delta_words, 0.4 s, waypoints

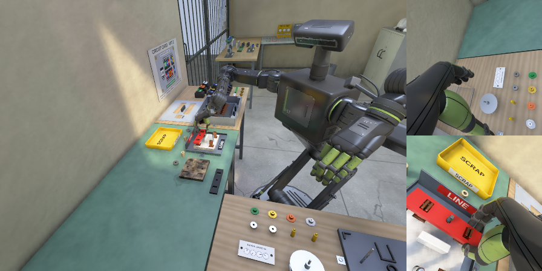R -56 632 944, 0 100 -2, -96 1 27, 28, tips 16 25 124, 23 69 125, 6 68 125, -10 43 56, -22 42 51. L 298 365 345, 0 100 0, 93 0 36, 96, tips 15 12 123, 21 -106 124, 4 -106 125, -13 -107 122, -28 -104 102. Base. Camera 1537, -5 58 81, 100 8 0

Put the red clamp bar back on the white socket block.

R down 10 tipaway 0 close 15t502523493i499488497m500488495r500499500l501499501 L right 0
